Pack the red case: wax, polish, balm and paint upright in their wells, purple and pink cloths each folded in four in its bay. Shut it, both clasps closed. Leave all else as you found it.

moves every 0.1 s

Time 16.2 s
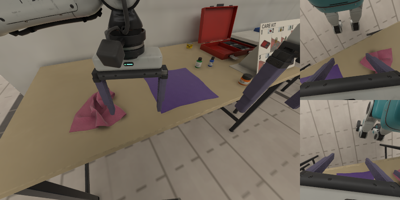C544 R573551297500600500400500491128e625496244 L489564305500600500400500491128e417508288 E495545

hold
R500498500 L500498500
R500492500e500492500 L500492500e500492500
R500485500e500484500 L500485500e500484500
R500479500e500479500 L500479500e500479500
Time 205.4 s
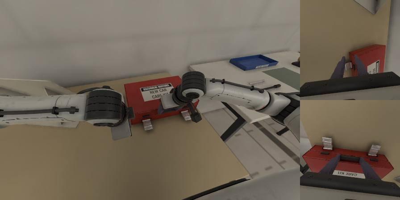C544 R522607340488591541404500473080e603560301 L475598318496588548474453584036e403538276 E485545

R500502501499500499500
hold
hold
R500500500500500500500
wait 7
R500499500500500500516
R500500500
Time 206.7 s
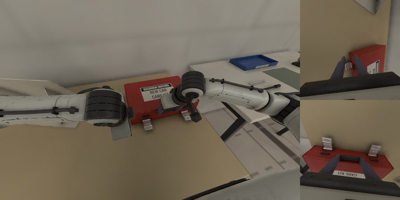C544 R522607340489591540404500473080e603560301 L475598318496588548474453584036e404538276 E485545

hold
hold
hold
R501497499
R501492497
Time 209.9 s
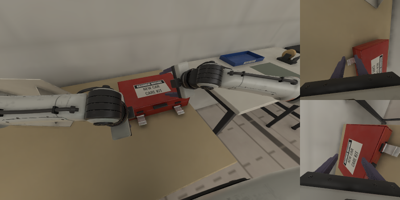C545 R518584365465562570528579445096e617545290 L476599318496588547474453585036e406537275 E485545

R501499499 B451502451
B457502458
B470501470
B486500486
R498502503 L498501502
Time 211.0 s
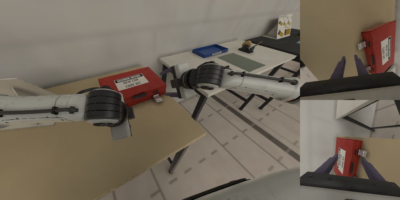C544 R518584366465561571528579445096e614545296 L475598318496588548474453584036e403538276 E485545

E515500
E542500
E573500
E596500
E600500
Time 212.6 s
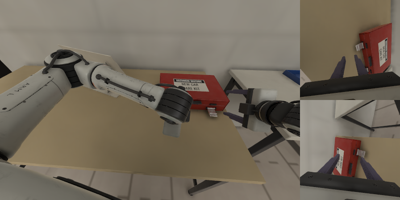C544 R586589336507561579495579439075e631547226 L527599323520584550519447582036e444538320 E516545

R499536503500499500500 L509504534518490500500
R499532502 L509505538520488501500
R500521501 L509504537519489501500
R499510500 L507503527515492500500
L504501517510495500500
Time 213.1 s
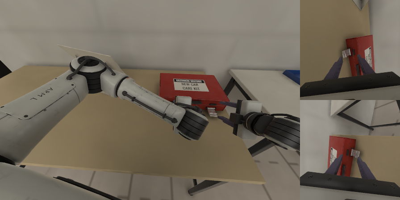C544 R586601337506561579495579439060e630552226 L531601340507564577506423564060e458541318 E516545

R500500500 L501500508505498500500
L500500502
hold
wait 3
R500499501
hold
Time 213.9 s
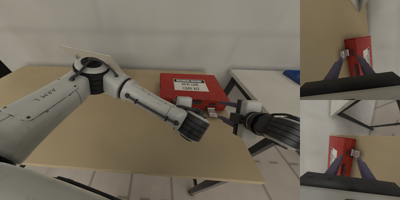C544 R586601337506561579495579439060e630552227 L531601341506562578505421561060e460541317 E516545

hold
hold
R500506501501500500500 L500506501502499500500
R501513503503500500500 L500513503503499499500
R501522505505500500500 L501521505505500499500e507510497
R501527508506500499500 L501526508507500500500
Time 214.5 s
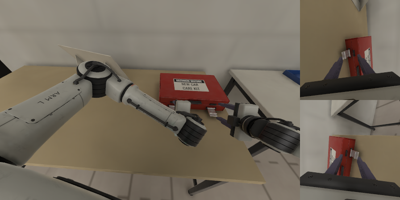C544 R586606339506558581495582442060e629556226 L531607343506558581504418558060e462544316 E516545

R501524510505500499500 L502524510505500500500
R501517512504499500500 L502517513503501499500
R501508513 L500508513
R501502512 L500502513
R501497511 L501497511
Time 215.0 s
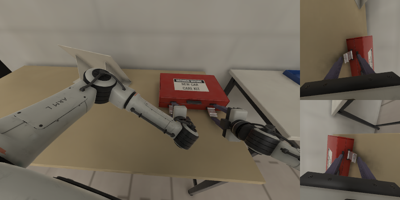C544 R587614345506553585496585447060e627562229 L532614349507553584504415553060e462549316 E516545

R501494509 L501493509
R500489508498500500500 L501489507498500500500
R500487507496500500500 L500488506496500501500
R501488507493500500500 L500489507493500501500
R501489507490501501500 L500489508490499501500
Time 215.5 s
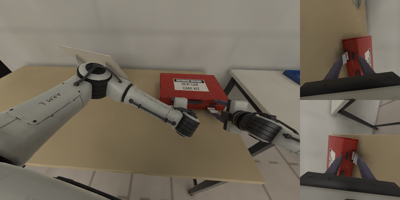C544 R587609349506559581496581442060e626558234 L532609353506558581505419558060e460544317 E516545

R501490509487501501500e497479522 L501490509487500501500
R501492510485500501500 L501492510485500501500e491486503
R501494510484500501500 L500494510484500501500
R500496509483500501500 L501495509483500501500
R500497508483500502500 L501497509483500501500
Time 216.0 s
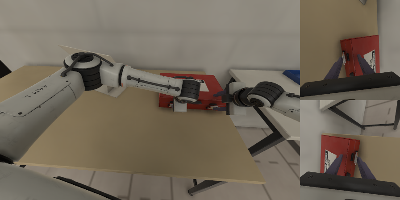C544 R588605354505579561494561421060e622547248 L533605359504580561506439579060e456538318 E516545

R500498508483500502500 L501498508484500501500
R500500507484500501500 L501500507485500501500
R500501506486500501500 L501501506486500501500
R500502505488500501500 L500503505488500501500
R500504504491500501500 L500504503491500501500
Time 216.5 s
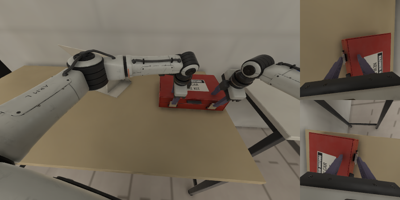C544 R588605358502594535493535407060e611543263 L533605362503594535507465593060e459538318 E516545

R501505502495500500500 L500506502495500500500
R501507501497500500500 L500507501498500500500
R501508500 L500508501499500500500
R501509500499501500497 L500509501499500500496
R501510501 L500510501
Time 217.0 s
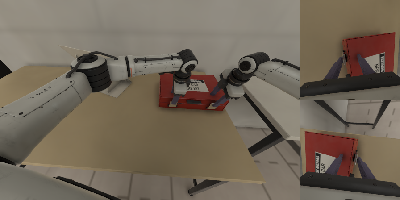C544 R588606359502595531493531405060e608543267 L533606363503595531507469595060e461539318 E516545

R501511500499500500493 L500510501498500501493
L500511501
R501512499498500500494 L500512501498500500490
R501513499
R501514498497500500494 L500513499498500501492
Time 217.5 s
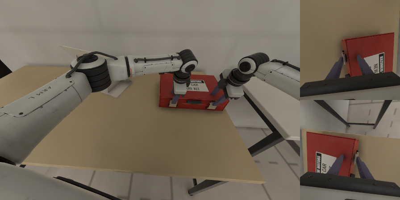C544 R588606360503594533493533406053e609543267 L533606364503595532507468594055e461540318 E516545

L500514499
R501515498 L500515498
hold
R501515498496500500504
L500515498496500500505
hold
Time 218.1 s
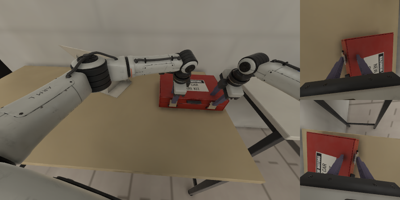C544 R588606360503594533493533406053e609543267 L533606364503594533507467594052e461540318 E516545

hold
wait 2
R501508498496500500517 L500509498496500501518
R501500496 L500501496
R500486493 L500487493e498488501
R500471490499500500500e507482495 L499472490
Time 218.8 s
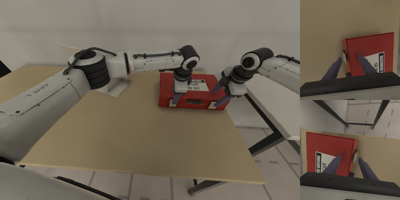C545 R588601357502595530493530405070e609541265 L533601361502595530507470595070e460537317 E516545

R499462483 L498463484
R498464477 L498465477
R498468473 L498468474500500500500
R500470470 L496469473500499500474
R505475467 L491472479501495498500
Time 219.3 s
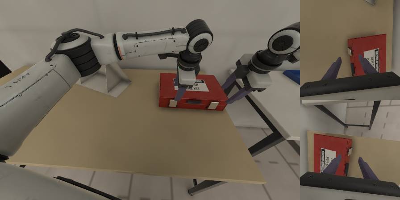C544 R588582343503595531493531405070e617533257 L531583349503595531506469595070e456527318 E516545

R512481464 L485476487503490495500
R521488462 L476480499505484491500
R528494460 L468483509506479489500
R531497459 L463484514507476487500
R533498458 L462484516508475487500e459497498
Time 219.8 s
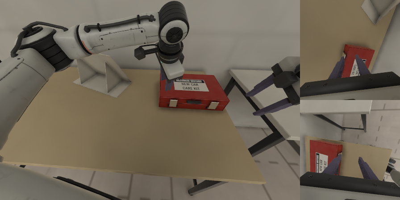C544 R599577324503595531493531405070e629532237 L517573350508590542470462587044e438525319 E516545

R533498458e514499453 L462485516508474487500e462497496
R533497459 L462485516508474487500e465500495
R532497459 L461484517508474486500e468502494
R532497458 L460484517508474486500e469500492
R533497458 L460485516508474487500e472501492
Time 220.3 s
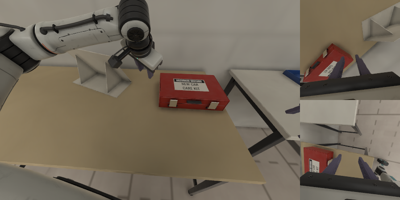C544 R620575298502595531493531405070e634533210 L493563360504579561420466549044e418524316 E516545

R532497459 L460484515508474487500
R531497461 L460484515508474487500
R528498464 L459485516508475487500
R521498473 L458486517508475486500
R514499483 L457488518508474486500
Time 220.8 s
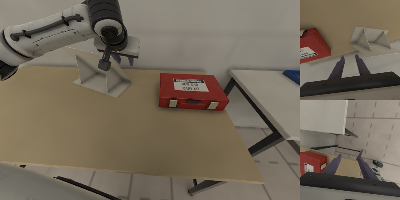C544 R634574279502595531493531405070e631535189 L470554369491569572401487500044e405527311 E516545

R507500492 L456490521509474487500e484501491
L455492523509474487500
L455491523508474486500
L455492522508474487500
L455492522509475487500
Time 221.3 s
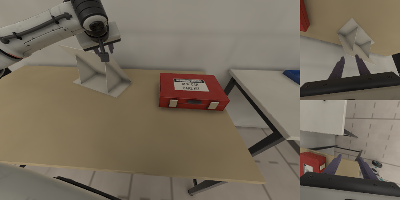C544 R635574278502595530493530405070e631535187 L445549381471562573414516452044e398529307 E516545

L455493521509475487500
L456494521508475487500e497500498
L458496521508477488500e497500498
L462501522507481490500e498502499
L468506523505485492500
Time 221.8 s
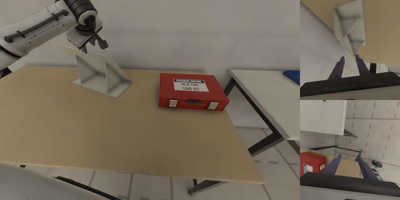C544 R635574278502595530493530405070e631535187 L424548392457561566444540427044e396530305 E516545

L473510523504489495500
L476513523503492496500
L478514522503494496500
L481513521503494497500
L486510516502496498500
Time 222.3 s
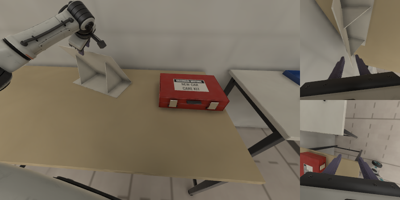C544 R635574278502595530493530405070e631535187 L410555405451562562462548421044e398534307 E516545

L491505510501498499500
L496502504
hold
hold
hold
hold
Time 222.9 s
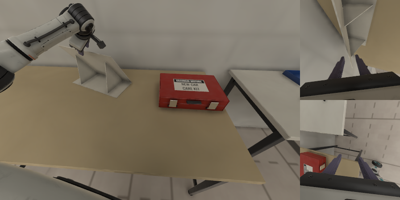C544 R635574278502595530493530405070e631535187 L408556407450561561464549421044e399534307 E516545

L498502502
L496504504
L493508508
L491511512
L489514514
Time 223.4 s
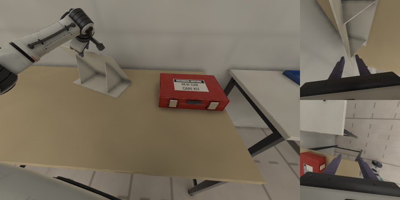C544 R635574278502595530493530405070e631535187 L404561412450562561464549421044e399535308 E516545

L489515514
L489514513
L490512512
L493508509
L496505506
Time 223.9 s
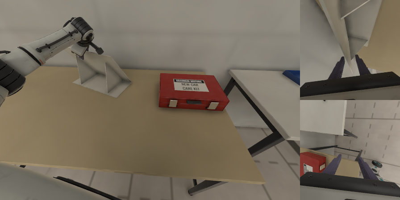C544 R635574278502595530493530405070e631535187 L399567418450562561464549421044e402538309 E516545

L498503503
L499501501e499497500
hold
L499499499500499500460
L500500500500500500460
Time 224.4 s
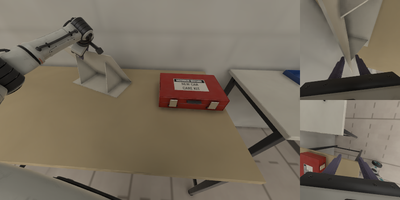C544 R635574278502595530493530405070e631535187 L399567418450561561464549421044e402537309 E516545

L500500500500500500460
L500500500500500500462
hold
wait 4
L500500500
L500497500
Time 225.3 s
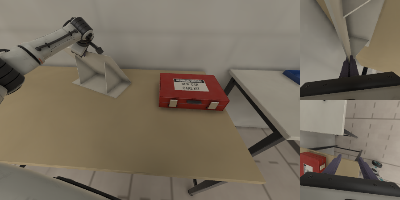C544 R635574278502595530493530405070e631535187 L399566418450561561464550421003e402537309 E516545

L500492500
L500486500500500500500
L501485500
L501488500
L500493500
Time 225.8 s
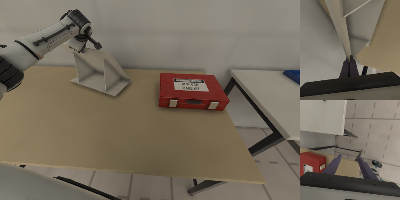C544 R635574278502595530493530405070e631535187 L399561418450562561464549421003e403535310 E516545

hold
hold
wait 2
L506494497501502500500
L512488494501506500500
L521480489501510499500
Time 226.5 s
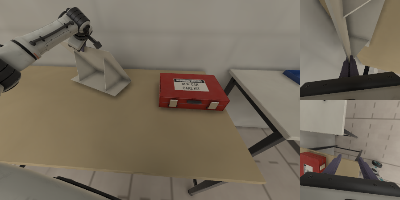C544 R635574278502595530493530405070e631535187 L401559417453561563460549423003e401534309 E516545

L528474484501514499500
L533469482501516500500e484490489
L535468481500517500500
L537469480500518500500
L538471480501519500500
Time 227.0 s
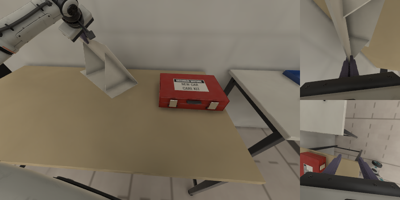C544 R635574278502595530493530405070e631535187 L417545408472562574441549436003e393531303 E516545

L540476478501520500500
L543483477501521500500
L546491475501522500500e491499492
L547496474500523499500e490500491
L547498473500523499500e493500493
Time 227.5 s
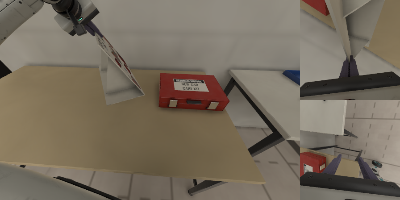C544 R635574278502595530493530405070e631535187 L444536394508561579419549469003e387530298 E516545

L548499473501523500500
L549499473501523500500
L548499473500523499500
L547500472500524500500
L547500472500523500500
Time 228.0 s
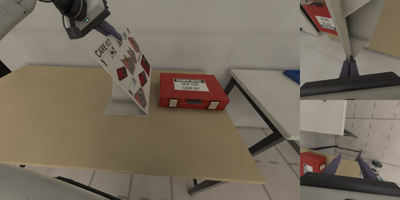C544 R635573278502595530493530405070e631535187 L470535378541562567413549508003e387531298 E516545

L547499472500523499500e508498507
L547499472500523499500
L546499471501523499500
L546499471500523500500
L546499471500522500500
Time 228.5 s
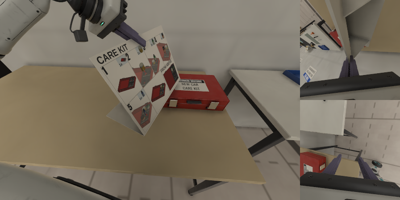C544 R635574278502595530493530405070e631535187 L496536362567562542426549545003e394532304 E516545

L546499471500522499500
L545499471500522499500e526500516
L544499471500522500500e531498517
L544499471500522499500e534501517
L544499471500522499500e537502516
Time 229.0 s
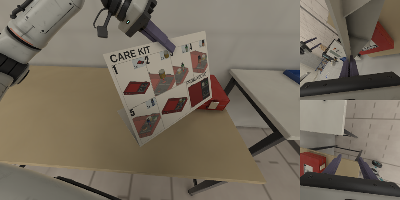C544 R635573278502595530493530405070e631535187 L522535346578562510452549573003e410532313 E516545

L543500471500522499500e539501514
L543499471500521499500
L542500471500521499500
L541502472500521499500
L539507474500519500500
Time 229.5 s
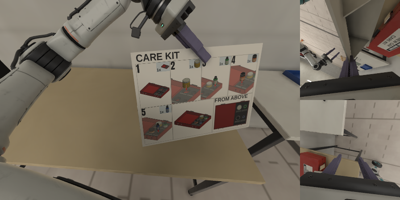C544 R635574278502595530493530405070e631535187 L545537330575561476488549586003e435533320 E516545

L534513476500517500500
L525519482500513499500
L516522489499508499500
L507522495499504500500
L502522498e498509500
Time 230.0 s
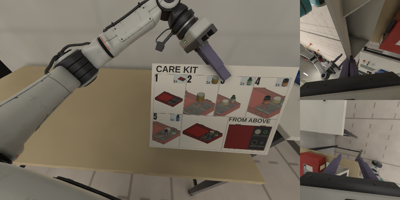C544 R635574278502595530493530405070e631535187 L558547322568561460507549587003e450538319 E516545

L500521499
L499520500
L499521501
L499521501499500501500
L499520500
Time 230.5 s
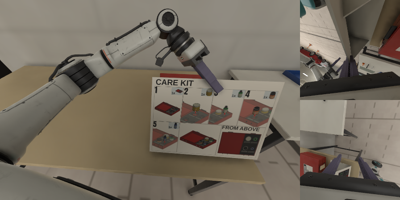C544 R635574278502595530493530405070e631535187 L558558322568561460507549587003e448544319 E516545

L500518499
L500515499
L500511500
L499507500
L499503500
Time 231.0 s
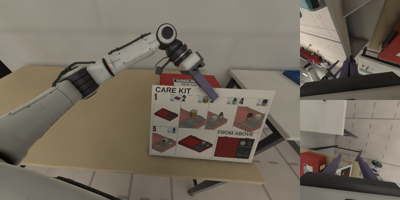C544 R635574278502595530493530405070e631535187 L558567322568561460507550587003e447549319 E516545

L500502500
hold
hold
L500500500499500500500
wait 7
L500500500500500500537
hold
hold
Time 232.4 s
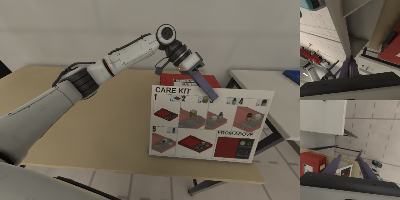C544 R635574278502595530493530405070e631535187 L558567322568561459507550586004e447549319 E516545

hold
hold
hold
L499499500
L496498502
L492494505501500500500
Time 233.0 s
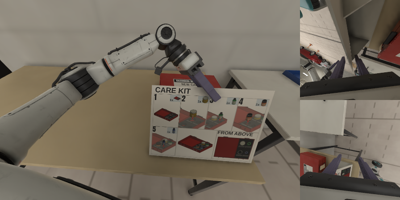C544 R635574278502595530493530405070e631535187 L557567322568561459506550586040e447549319 E516545

L486488508
L481482511
L477479514
L475477515
L474473516
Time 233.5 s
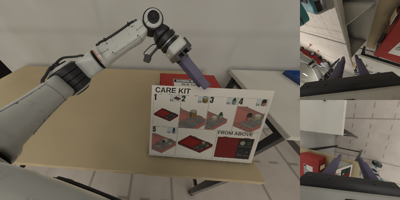C544 R635574278502595530493530405070e631535187 L548558328568561460506549587040e441544319 E516545

L474472516
L475473514
L477476513
L483482510e495486501
L490489506
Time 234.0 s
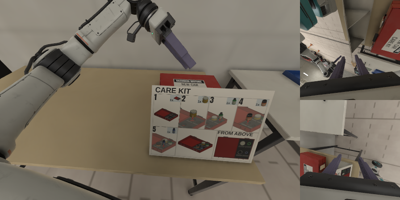C544 R635575278502595530493530405070e631535187 L533543336568561460507549587040e437536320 E516545

L496495503
hold
hold
hold
hold
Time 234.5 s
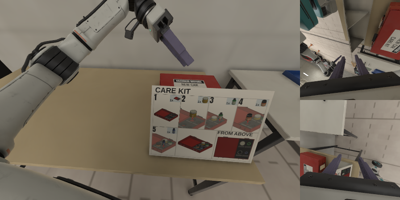C544 R635575278502595530493530405070e631535187 L532542337568561460507549587040e437535320 E516545

hold
hold
hold
hold
hold
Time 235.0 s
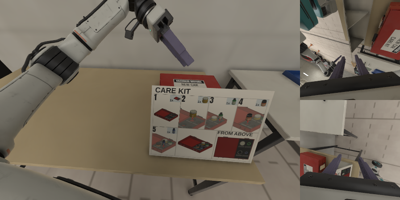C544 R635575278502595530493530405070e631535187 L532542337568561460506549587040e437535320 E516545

done
